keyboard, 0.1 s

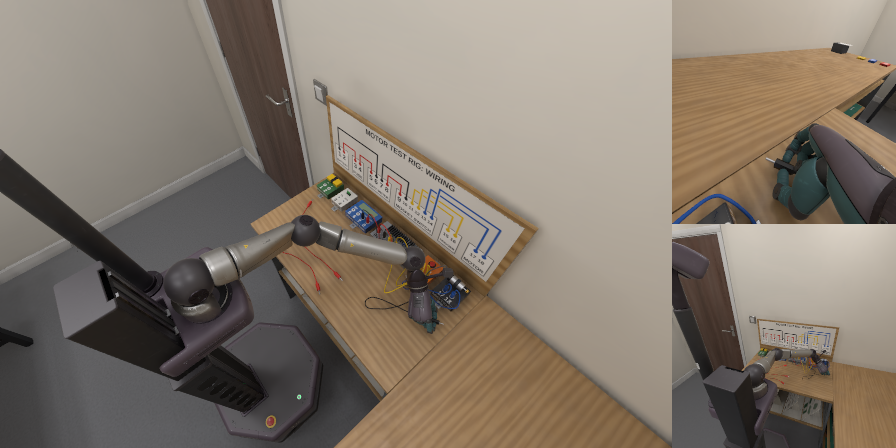R 254 1019 340, 47 87 -16, -32 0 -95, 2, tips 17 34 106, 18 58 108, 6 44 65, -10 41 58, -21 40 53. Base. Camera 1862, -6 80 60, 100 7 0

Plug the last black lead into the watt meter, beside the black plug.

> r2 s10 i1 j2 x2 thumb 0 1 -1 index 1 -1 -1
